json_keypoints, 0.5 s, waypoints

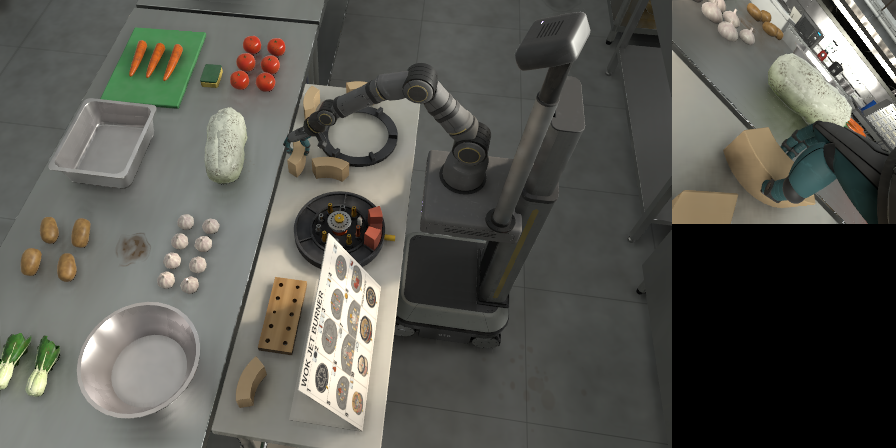R 604 -21 61, 0 0 -100, 100 1 0, 35, tips 13 15 104, 18 62 105, 3 63 105. Base. Camera 252 1232 1560, 10 -55 -83, -99 -16 -1
{"arm": {"points": [604.2, -20.9, 180.6, 576.8, -21.4, 60.6, 631.8, -21.1, 60.7], "thumb": [12.8, 15.1, 104.5], "index": [17.9, 62.5, 105.2], "middle": [3.5, 63.0, 105.4]}, "base": [0.0, 0.0, 0.000]}

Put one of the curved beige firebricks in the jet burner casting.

{"arm": {"points": [604.3, -20.9, 200.6, 585.2, -21.6, 80.6, 623.4, -20.9, 80.6], "thumb": [14.9, 40.5, 97.3], "index": [16.9, 45.2, 101.1], "middle": [3.5, 53.3, 102.7]}, "base": [-0.2, 0.0, 0.000]}
